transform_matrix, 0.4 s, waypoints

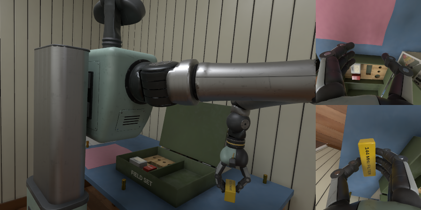R 359 -324 920, 0 1 -100, -43 90 0, 28, tips 0 -23 144, 23 22 146, 0 22 146, -23 22 146. L 412 348 962, 1 -1 -100, 100 1 1, 67, tips 0 43 145, 23 -41 147, 0 -41 147, -23 -41 146. Base. Camera -320 -614 1266, 70 70 -11, 71 -70 7
right matrix: -0.902 -0.433 0.005 0.359 -0.433 0.902 0.006 -0.324 -0.007 0.004 -1.000 0.920; gripper: 0.028; thumb: 0.000 -0.023 0.144; index: 0.023 0.022 0.146; middle: 0.000 0.022 0.146; ring: -0.023 0.022 0.146
left matrix: -0.011 1.000 0.006 0.412 1.000 0.012 -0.006 0.348 -0.006 0.005 -1.000 0.962; gripper: 0.067; thumb: 0.000 0.043 0.145; index: 0.023 -0.041 0.147; middle: 0.000 -0.041 0.147; ring: -0.023 -0.041 0.146
base: 0.000 0.000 0.000

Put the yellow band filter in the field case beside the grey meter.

right matrix: -0.901 -0.433 0.002 0.359 -0.433 0.901 0.004 -0.323 -0.004 0.003 -1.000 0.922; gripper: 0.013; thumb: 0.000 0.002 0.133; index: 0.023 0.007 0.141; middle: 0.000 0.007 0.141; ring: -0.023 0.007 0.141
left matrix: -0.011 1.000 0.006 0.412 1.000 0.011 -0.006 0.348 -0.006 0.006 -1.000 0.962; gripper: 0.066; index: 0.023 -0.042 0.147; middle: 0.000 -0.042 0.147; ring: -0.023 -0.042 0.146
